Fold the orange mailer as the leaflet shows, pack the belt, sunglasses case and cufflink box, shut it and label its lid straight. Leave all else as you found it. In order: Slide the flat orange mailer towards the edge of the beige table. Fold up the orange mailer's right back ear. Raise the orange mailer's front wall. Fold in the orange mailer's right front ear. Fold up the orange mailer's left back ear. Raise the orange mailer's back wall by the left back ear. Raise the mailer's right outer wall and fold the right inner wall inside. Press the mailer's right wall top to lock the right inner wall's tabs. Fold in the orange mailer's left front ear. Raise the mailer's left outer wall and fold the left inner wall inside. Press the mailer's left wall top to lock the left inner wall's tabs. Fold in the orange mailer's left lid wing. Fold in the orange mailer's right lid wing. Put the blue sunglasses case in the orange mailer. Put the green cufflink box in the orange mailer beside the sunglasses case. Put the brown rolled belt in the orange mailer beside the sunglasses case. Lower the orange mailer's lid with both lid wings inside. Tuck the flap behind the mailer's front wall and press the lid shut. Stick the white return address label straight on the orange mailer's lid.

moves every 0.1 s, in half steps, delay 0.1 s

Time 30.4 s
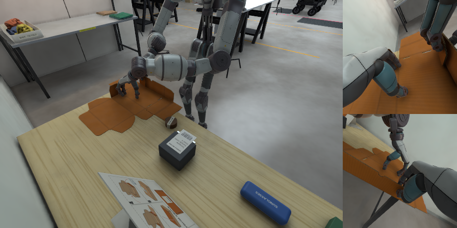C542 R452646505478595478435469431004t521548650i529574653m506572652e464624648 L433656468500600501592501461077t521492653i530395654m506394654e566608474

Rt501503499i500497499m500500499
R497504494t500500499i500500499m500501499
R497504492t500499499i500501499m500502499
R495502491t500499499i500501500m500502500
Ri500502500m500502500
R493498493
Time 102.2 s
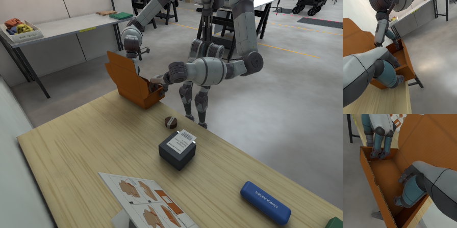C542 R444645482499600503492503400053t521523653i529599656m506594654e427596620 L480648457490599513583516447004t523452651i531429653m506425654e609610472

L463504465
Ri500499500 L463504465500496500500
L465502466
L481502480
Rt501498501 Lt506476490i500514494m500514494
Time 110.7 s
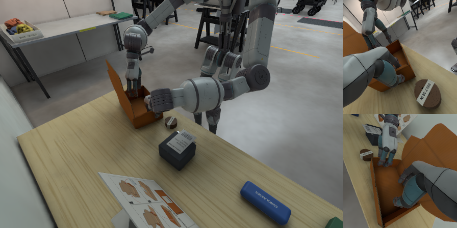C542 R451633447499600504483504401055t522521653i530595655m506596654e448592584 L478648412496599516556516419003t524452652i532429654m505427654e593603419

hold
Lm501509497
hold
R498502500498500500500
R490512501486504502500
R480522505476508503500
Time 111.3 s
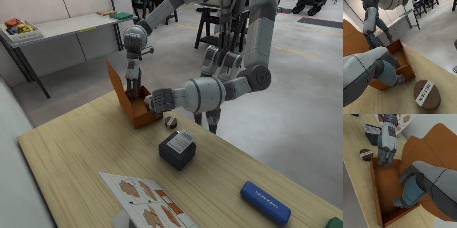C542 R451633447499600502483502401055t522521653i530595655m506596654e448592585 L478648412495599516558516420003t524452652i532429654m506427654e595603419

R477530509470510504500
R475528509468512504500
R477530509468512504500
R477530509468510504500
R477532507468510504500
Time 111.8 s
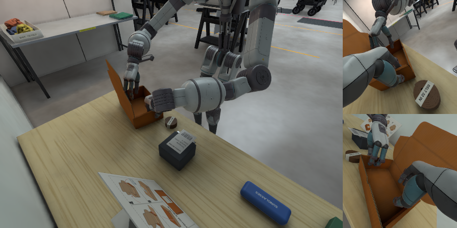C542 R445640448495597476474475407054t521521653i530595655m506596654e456599599 L478648412495599516558516420003t524452652i532429654m506427654e595603419

R476530505470510504500
R475526495480504503500 L500502500500498500500
R474520483492498501500 L500502500500494500500
R470510472498488500500 L500502498500486498500
R471506467500480500500t499499500 L500502498500480498500
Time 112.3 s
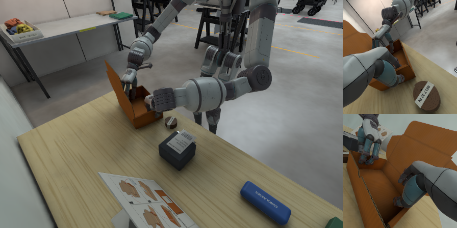C542 R438646445493591459472459413054t522521653i530595655m506595654e463606605 L478648412495599516560516422003t524452652i532429654m506427655e595604420

R469500466500476500500 L502502498500478500500
R473500467500478500500 L502502500500478500500
R481500480500486500500 L502502500500486500500
R494498497m499501500 Lt498473488i497521490
R512494515
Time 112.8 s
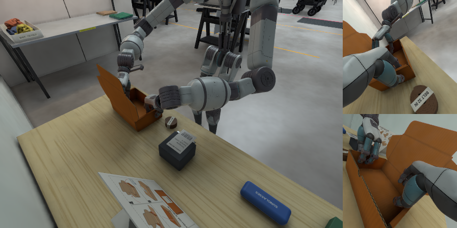C542 R433646438499591458487459410054t522521653i530595655m506595654e448591597 L478648412493599514572515433003t524452652i532429654m506427655e601606421

R524488525t499498500e504498528
R519492520t499498500e501496522
Rt499498500
R502502500
hold
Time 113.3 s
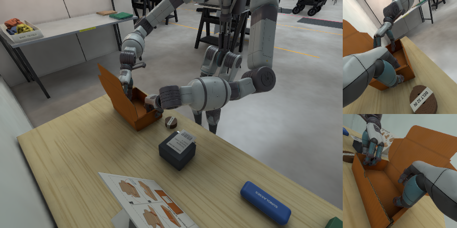C542 R436645442499591458487459410055t522521653i530595655m505596654e449591600 L478648412493599514572515432003t522452652i529429654m506427655e602607421

R502502500502500500500t499497500i500502500m500502500
R509506495512494498500t499494500i500504500m500504500
R517512490522486499500
R518512485528484500500t500497500
R522516487530484498500t501501500
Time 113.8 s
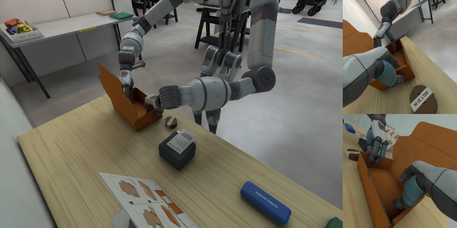C542 R439646441501595469493469405064t520515653i530599655m505599654e446587596 L478648412493599514572515432003t522452652i529429654m506427655e602606421

R523514489528484498500
R523512489528482498500
R521514489528484498500
R522514487526486499500 Lt500480492i500516494m501507498
R513522492518490500500 Lt500493498i500506498m500502499
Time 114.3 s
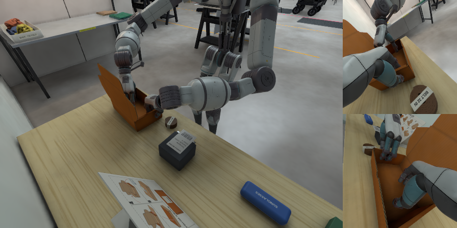C542 R445651439505600495507494400063t521516653i530599655m505600654e441580581 L478648412493599514572515432003t522452652i529429654m506427655e602606421

R503526496 Lt500501500i500499500m500499500
R500530500
R500528502e504506497 Lt500501500
R498522502 Li500500499m500499500
R499522504m500501501 Lt500502500i500498500m500497500
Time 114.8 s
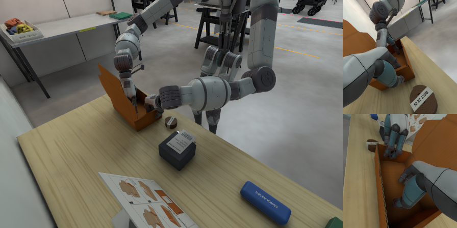C542 R446655438505600500510499401062t521516653i530599655m506599653e441581575 L478648412493599514572515432008t522455652i529427654m506425655e602606421

Lt500507500i500494500m500495499
Lt500509500i500493500
Rt500501500m501501502 Li500496500m500499499
Lt500503501i500499500
Rm501502502 Lm500501500
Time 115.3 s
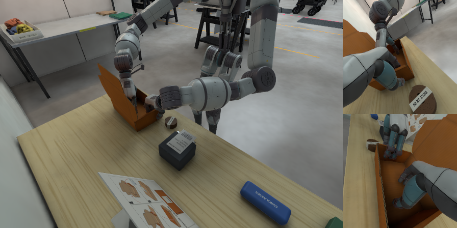C542 R446655438504600500510499401062t522516653i530599654m506599653e441580575 L478649412493599514572515432022t522463652i529420654m506420654e602607421

hold
Rt499502500m500502502 L496498497
R501522504 L493498495
Rm500502503
hold
Rt499502501m500503503
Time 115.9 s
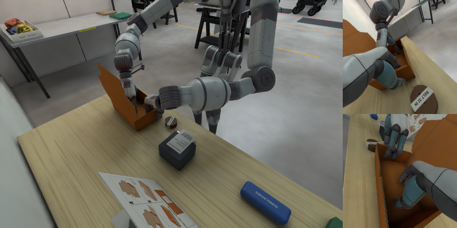C542 R446655438504600499510499401063t522516653i530599655m506598654e441580575 L478648412493599514572515432021t522463653i529421654m506421654e601606421

hold
Rt499503500 L498484498t500503500i500497500m500497500
Rm500504502 L497444496t500507500i500494500m500493500
L496420497500494500500t500503500i500497500m500497500
L495436495500484498500t500504500i500496500m500496500
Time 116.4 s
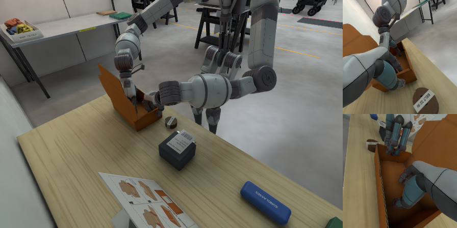C542 R446655438504600499510498401062t522516653i530599655m506598655e441580576 L478640412492599514572515433029t521467653i529417654m506417654e601605420

Rt499503500m499505502 L495468495500476498500t500505500i500494500m500495500
L493488495500470498500t500507500i500493500m500493500
L491498495498464498500
Rm500505502 L491502493497462496500
L491500493497464496500
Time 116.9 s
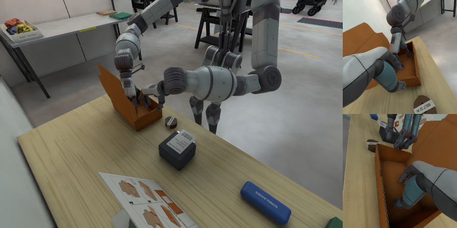C542 R446655438504600499510498401062t521516653i530599655m505598655e441580576 L476634411491599511588513454043t521474653i530410654m506410654e606605419

L491502493498464498500
L491502493496464499500
Rm500506502 L491502493496464497500
L489502493497464496500
L489502493498464498500
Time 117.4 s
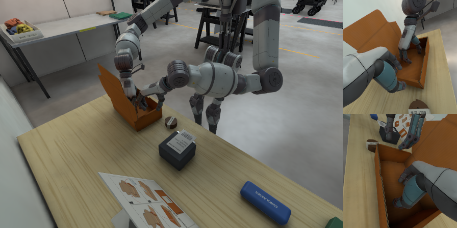C542 R446655438504600499510498401062t521517653i530599655m506599655e441580576 L475633409492600505599509486044t521474653i529410654m506409654e611608422

L491502495496464499500
L491502495496464497500
L491502495497464496500
Rm500506501 L489502495497464496500
L491504495496464497500
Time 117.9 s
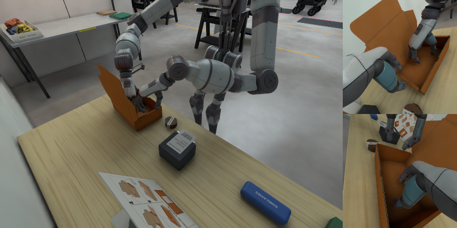C542 R446655438504600499510498401062t521517653i530599655m506599655e441580576 L473633408493600501598507520044t521474653i529410654m506409654e610613427

L489502493496464497500
L491502493497464494500
L489502495497464494500
Rt500502499m500506502 L489502495496464497500
L489502493496464497500
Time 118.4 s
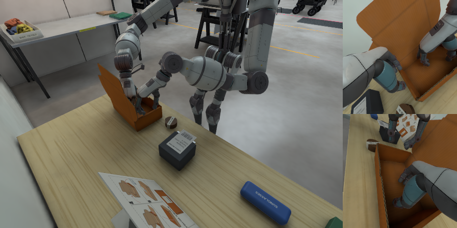C542 R446655438504600500510499401062t521517653i530599655m506599654e441580575 L471633407496600497586505552044t521474653i529410654m506409654e603618435

L489502493495464495500
Rm500506503 L489504493495462495500
L491504495497468494500
Rt500503501 L494504499497484496500
hold
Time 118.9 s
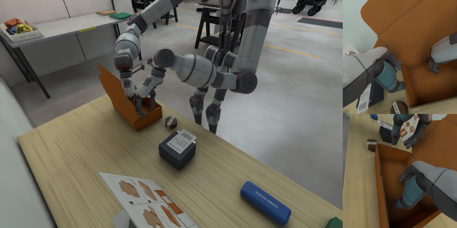C542 R446655438504600499510498401062t521517653i530599655m506599654e441580576 L469633405500600494565505575044t521474653i529410654m506409654e593621442

L500504498
hold
Rt499502500
hold
L498508498
L498510498
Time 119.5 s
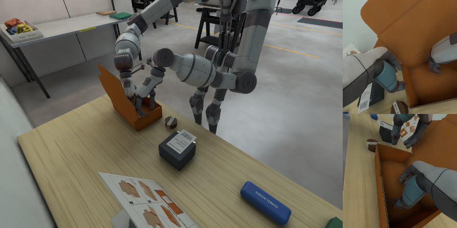C542 R446655438504600499510499401062t521517653i530599655m506599654e441580576 L469633405501600492565505575044t521474653i529410654m506409654e593621442

hold
hold
hold
Rt499501500 L496512497
L495520495e504500497
L497524496e506500497
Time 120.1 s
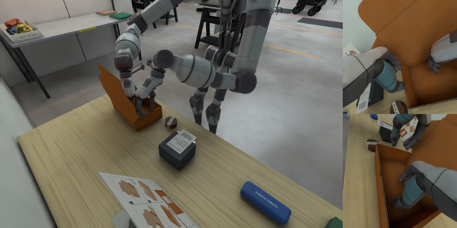C542 R446655438504600499510499401062t521517653i530599655m506599654e441580576 L469635405501600493565505575044t521474653i529410654m506409654e593621443

L497520496
hold
hold
hold
L499516496500500500500
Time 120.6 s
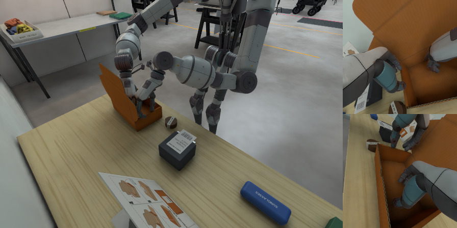C542 R446655438504600499510498401062t521517653i530599655m506599655e441580575 L469636405501600493566504575044t521474653i529410654m506409654e593621442

Rt500500499 L499518496t501501500
L497522496
L497528496
L499532494
L501536494t502501501
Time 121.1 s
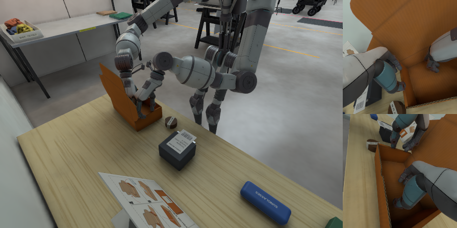C542 R446655438504600498510498401062t521517652i530599655m506600654e441581576 L469637406502600494566504575044t520474652i529410654m506409654e593621442

Rt500500501 L501542494t503501501
L499546494t503502502
Rt500499501
L501546494
Rm501504502 Lt503498500i500502500m500502500
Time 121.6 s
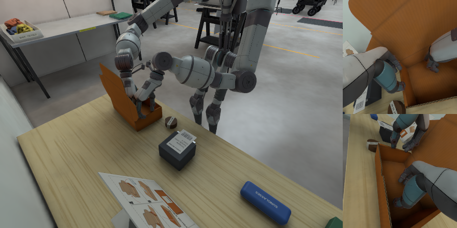C542 R446655438504600498510498401061t521518653i530599655m505601655e441580576 L469637406502600495566502575043t519473653i529410654m506409654e592621442

Rt501498501 Lt503494500i500505500m500503500
Rt501497501 L501544492
Rm501504502 L501538492
Rm501503502 L501532492t503495500i500504499
Rt501496500 L499526492t502497501i500502500m500499500
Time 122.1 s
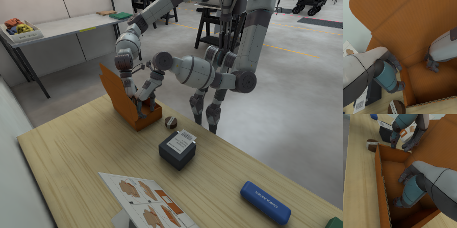C542 R446655438504600499510498400061t521518654i530599655m505600655e441581575 L469637406502600495566503575040t519473652i529411655m506412654e592621442

L499518490t502498501
L497512490t502500501i500498501m500498500
Rm501504501 L499504492t502503500i500497500m500498500
L499488494
Rm500505501 L499474494499504504500
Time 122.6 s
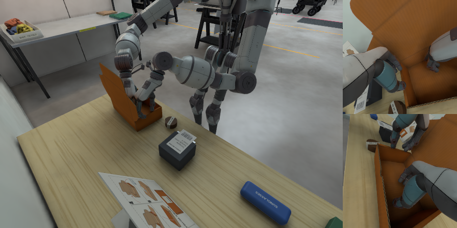C542 R446655438504600499510498401062t522516654i530599655m506598655e441581576 L469636405502600494565503576043t521474653i529411655m506410654e593621442

Rm500506502 L507478491501514508500t500504500i500496500m500496500
L516494486504526512500t500505500i500494500m500494500
Rt500499499 L520502481504532516500
Rm499506502 L519498479504534518500
Rm499507502 L520500481506534515500t500501500
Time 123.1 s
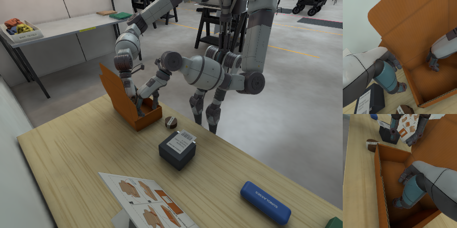C542 R446655438504600499510498401062t522516653i530599655m507598654e441580575 L471631402491599495578510561055t522479653i529404654m506404654e601620438

Rt499499500 L517500480506532515500e564480467
L517502480506532515500
Rt499500501 L519502479506534515500
Rm499507502 L519502479506534517500
L517502480506532517500
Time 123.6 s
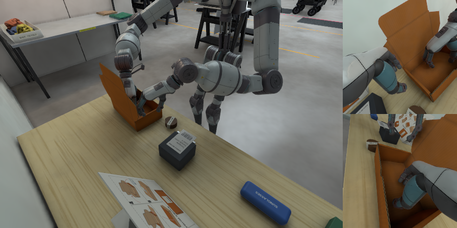C542 R446655438504600499510498401062t522516653i530599655m506599654e441580576 L476629398477597504591520535056t522480653i529404654m506404654e617614429

L517502480508532515500
L515500478508534515500
Rm500508502 L515498476506534515500
L517500476506532515500
Rt499500500 L517500478506532515500
